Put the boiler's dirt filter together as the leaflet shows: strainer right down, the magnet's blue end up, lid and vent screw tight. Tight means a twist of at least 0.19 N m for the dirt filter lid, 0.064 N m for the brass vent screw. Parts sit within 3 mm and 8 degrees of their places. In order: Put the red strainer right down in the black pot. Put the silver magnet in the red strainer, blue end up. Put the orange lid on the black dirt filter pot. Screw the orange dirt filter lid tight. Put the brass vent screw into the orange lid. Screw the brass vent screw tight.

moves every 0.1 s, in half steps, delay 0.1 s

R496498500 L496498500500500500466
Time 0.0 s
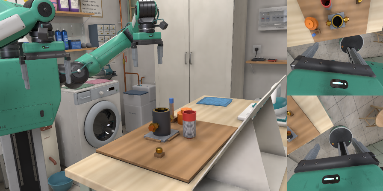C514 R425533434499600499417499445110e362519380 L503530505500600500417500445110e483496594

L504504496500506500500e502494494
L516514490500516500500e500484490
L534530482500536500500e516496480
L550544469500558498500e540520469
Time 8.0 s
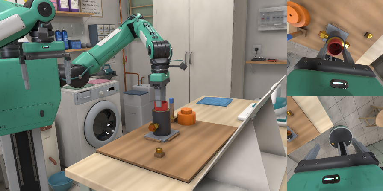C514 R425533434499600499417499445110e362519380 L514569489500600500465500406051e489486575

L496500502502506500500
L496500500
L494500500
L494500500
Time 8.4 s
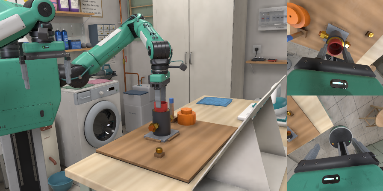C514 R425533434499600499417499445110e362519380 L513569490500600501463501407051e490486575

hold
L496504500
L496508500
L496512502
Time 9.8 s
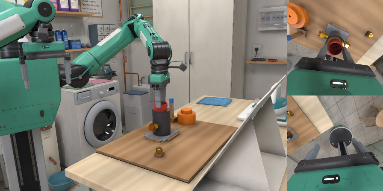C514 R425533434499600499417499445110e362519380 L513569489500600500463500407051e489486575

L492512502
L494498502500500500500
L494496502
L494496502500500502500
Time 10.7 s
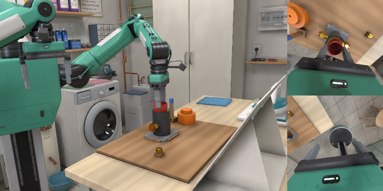C514 R425533434499600499417499445110e362519380 L513569489501600499463500407051e489486576

L488504504
L488508502
L496496502500500500500
hold
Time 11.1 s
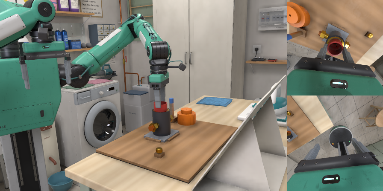C514 R425533434499600499417499445110e362519380 L513569489501600500464500407051e489486576

hold
hold
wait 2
L496498500
L496500500
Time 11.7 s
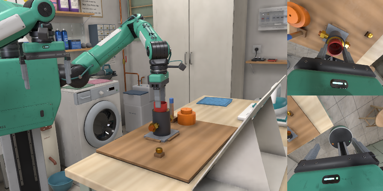C514 R425533434499600499417499445110e362519380 L513569489501600500464500407051e489486576

L498502500
L498504500
hold
L498502502
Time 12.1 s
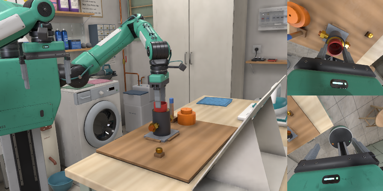C514 R424533434499600499417499445110e362519380 L513569489501600500464500407051e489486575

L498504502
hold
L496504502
L496502502500500500500
hold
L496504502
L496504500
hold
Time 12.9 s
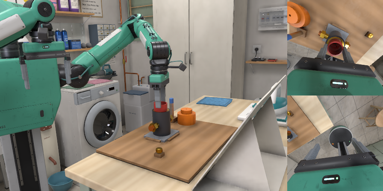C514 R425533434499600499417499445110e362519380 L513569489500600500464500407051e489486575

hold
hold
L498502500
hold
L498504502
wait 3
L496504502
L494506502
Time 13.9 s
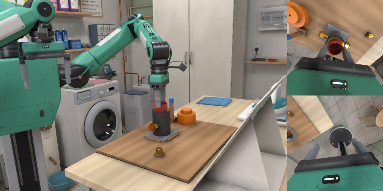C514 R425533434499600499417499445110e362519380 L513569489500600500464500407051e490486575

L494510502500498500500
L494514502500498500500
L494518502
L496496502
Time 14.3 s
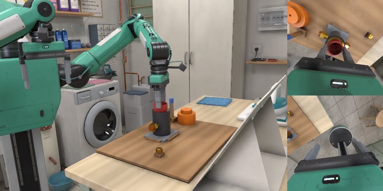C514 R424533434499600499417499445110e362519380 L513570489502600500465501406051e490486575

L494496502
hold
hold
hold
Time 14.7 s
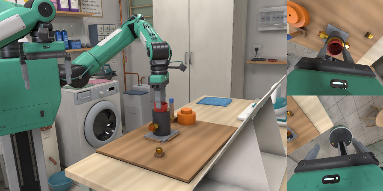C514 R425533434499600499417499445110e362519380 L513570489501600500465500406051e489486575

hold
L492498502
L488498504500498502500
L486500506
L486506504
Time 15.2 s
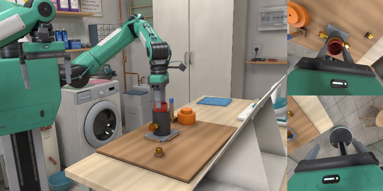C514 R425533434499600499417499445110e362519380 L513570489501600500465500406051e489486576

L488512504
L496496502500500500500
hold
hold
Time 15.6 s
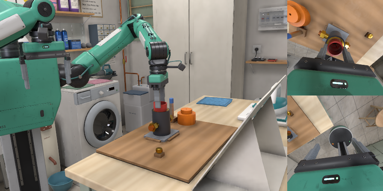C514 R425533434499600499417499445110e362519380 L513569490502600499466500406051e489486576

L496498502
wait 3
L496500502
L496502502
L496504502
hold
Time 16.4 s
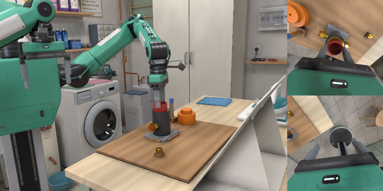C514 R425533434499600499417499445110e362519380 L513569490502600499466500406051e489486576

hold
hold
L498504502
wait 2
L498502500
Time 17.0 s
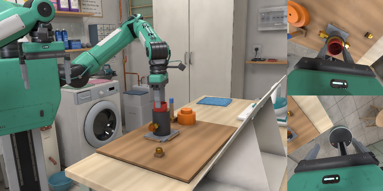C514 R424533434499600499417499445110e362519380 L513570490502600499465500406051e489486576

hold
L496504502
hold
L496502502
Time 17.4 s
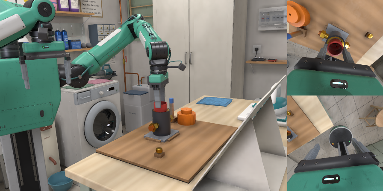C514 R425533434499600499417499445110e362519380 L513570490501600499465500406051e489486576

L496502504
L498502504
L498504502
hold
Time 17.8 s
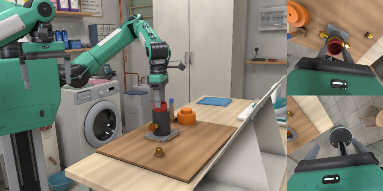C514 R425533434499600499417499445110e362519380 L513570490502600499465500406051e489486576

L498502500
hold
L498504498
L496504498
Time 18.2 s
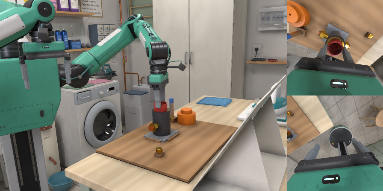C514 R425533434499600499417499445110e362519380 L513570490501600500465500406051e489486576

L494502500
L496502500
L498502500
hold
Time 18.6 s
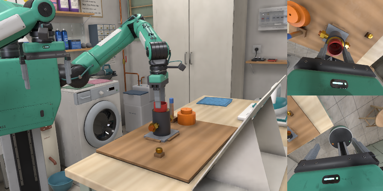C514 R425533434499600499417499445110e362519380 L513570489502600500465500406051e489486576

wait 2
L496502500
L494504502
L492502502
L492502504500502500500
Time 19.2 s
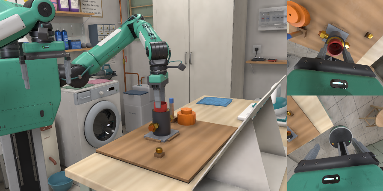C514 R425533434499600499417499445110e362519380 L513570489502600499466500406051e489486576

L492504504
L492504506
L492504508
hold
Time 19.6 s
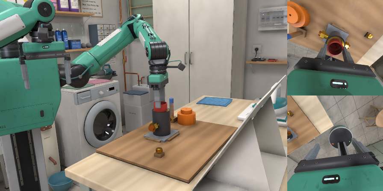C514 R425533434499600499417499445110e362519380 L513570490503600499465500406051e489486577

L494504508
L496504508
hold
L498504506502498502500
L498504504
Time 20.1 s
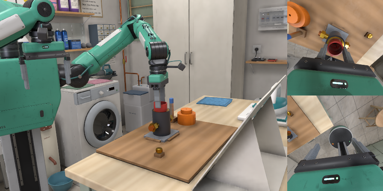C514 R425533434499600499417499445110e362519380 L513570490502600498465499406051e489487577

L500504500502498500500
L500504498
L500504498
L500502498
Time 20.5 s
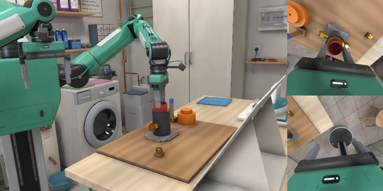C514 R424533434499600499417499445110e362519380 L513570490501600500466500406051e490486576

L500502500
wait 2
L498504500
hold
L498502500
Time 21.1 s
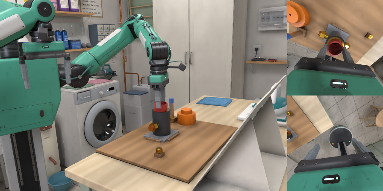C514 R425533434499600499417499445110e362519380 L513570489502600500466501406051e490486575

L498502500498502500500
hold
L498502500
L498498500
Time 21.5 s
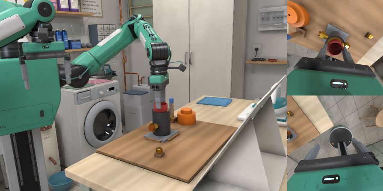C514 R425533434499600499417499445110e362519380 L513571489501600499465500406051e490487576

L498500500
L498502502502500500500
L498506502
L498506500502500502500
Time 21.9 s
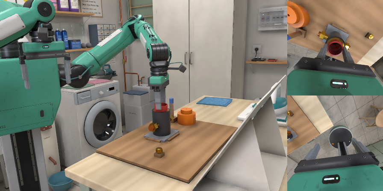C514 R425533434499600499417499445110e362519380 L513571489501600500465500406051e490487575

L496506502
L496506502
L496506502500500502500
L496504500
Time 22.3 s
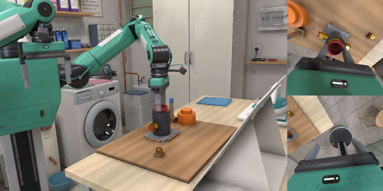C514 R425533434499600499417499445110e362519380 L513573489500600501465501406051e491488575

L496508500502500502500
hold
L498510502
L498508502
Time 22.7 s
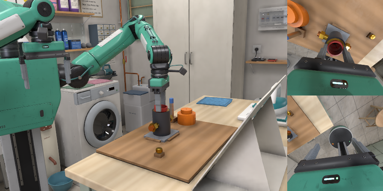C514 R424533434499600499417499445110e362519380 L513573489500600501465501406051e491488574

L498508502502500502500
L496506502
hold
L498498500500500500500
hold
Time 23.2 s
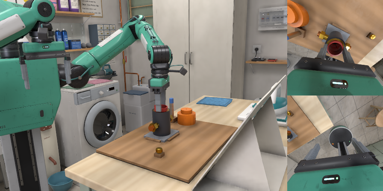C514 R425533434499600499417499445110e362519380 L513573489499600501465501406051e491488574

hold
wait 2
L498498500500500500515
L498496500
L498492500
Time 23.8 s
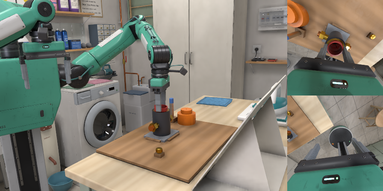C514 R425533434499600499417499445110e362519380 L513573489499600501465501406060e491488574

L496488502
L498476506
L500466514500502498500
L511466538498504498500
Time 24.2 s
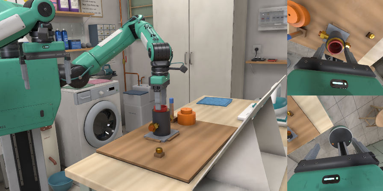C514 R425533434499600499417499445110e362519380 L514570490499600501465501406066e491487575

L519470568498506500478
L527476590500506500500e463516567
L529480600500506500500e453504563
L531484602500506498500
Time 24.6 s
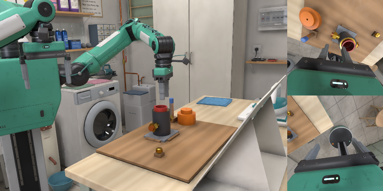C514 R425533434499600499417499445110e362519380 L519564504500600500461500408044e485490587

L531488600500506498500
L527494594
L525500584502504500500
L519504562502504500500
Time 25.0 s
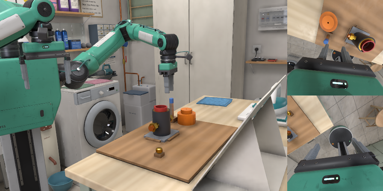C514 R425533434499600499417499445110e362519380 L526563524500600499458499409044e474490599

L511506538
L502504518
hold
hold
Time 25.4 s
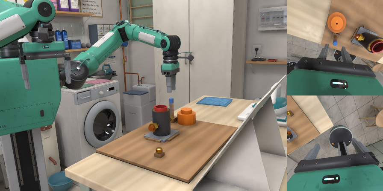C514 R425533434499600499417499445110e362519380 L528564531500600500456500410044e470491602

hold
L498508500
L496522500
L496534500
L496538500
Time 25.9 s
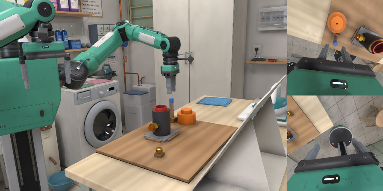C514 R425533434499600499417499445110e362519380 L528568531500600500456500410044e471492602

L498534500
L496528502
L496516500
L496506500
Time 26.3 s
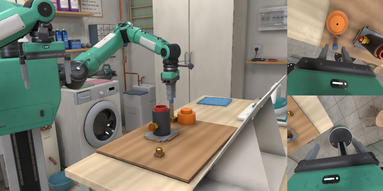C514 R425533434499600499417499445110e362519380 L528574531500600500456500410044e472493602

hold
hold
L498498500500500498464
hold
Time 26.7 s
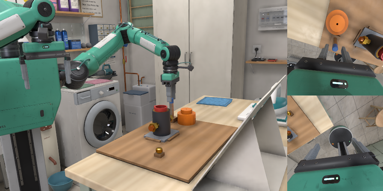C514 R425533434499600499417499445110e362519380 L528575531500600500456500410044e473493602

hold
L498498502
hold
hold
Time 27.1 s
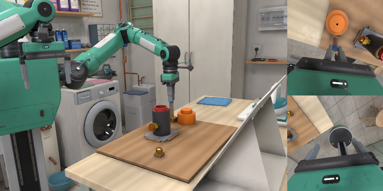C514 R425533434499600499417499445110e362519380 L528576531500600500456500410019e473493602

hold
hold
L496478500
L496454498e492486496
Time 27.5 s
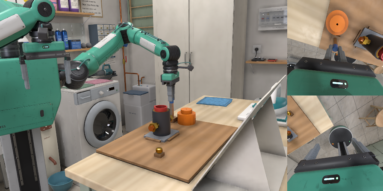C514 R425533434499600499417499445110e362519380 L528574531500600500456500410019e472493602

L490432480e496484490
L481418458e506486484
L475414438e518486476
L471418426e526484468
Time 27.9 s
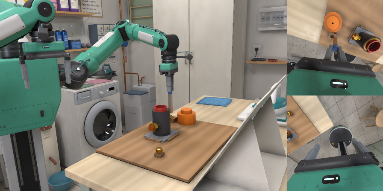C514 R425533434499600499417499445110e362519380 L525559523501600500456501410019e472489599

L469422418e529480458
L469424416498502500500e527472450
L467428412e525466442
L465434410e521458434
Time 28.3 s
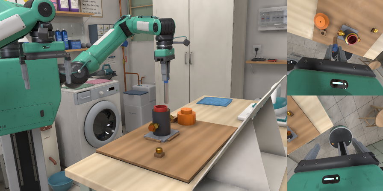C514 R425533434499600499417499445110e362519380 L519543506501600500456501410019e477483589

L467454414e517456430
L471474424
L481500450
L490516476
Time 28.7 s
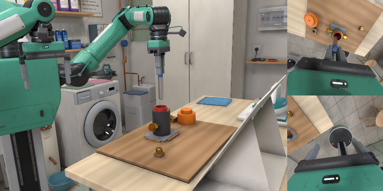C514 R425533434499600499417499445110e362519380 L514537491501600500456501410019e479476579

L496516494
hold
L496498500500500500500
hold
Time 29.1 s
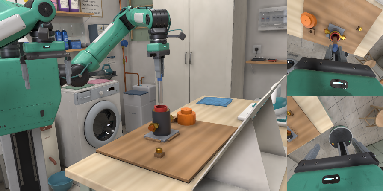C514 R425533434499600499417499445110e362519380 L513540489500600500456500410019e480476577

hold
L498500502
L498508502
L498520500
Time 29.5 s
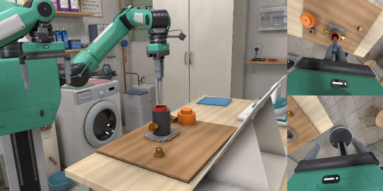C514 R425533434499600499417499445110e362519380 L513541489500600500456500410019e480476576

L496532500
L496552500
L498570502
L498578502e524520490
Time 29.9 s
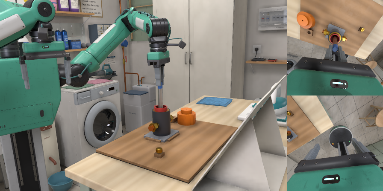C514 R425533434499600499417499445110e362519380 L513550489500600500456500410019e483478576

L498572502e520516488
L496560500
L496544500
L496528502
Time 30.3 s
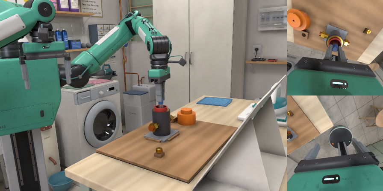C514 R425533434499600499417499445110e362519380 L513566489500600500456500410019e487482575

L496516502
L496508500
L498504500
hold
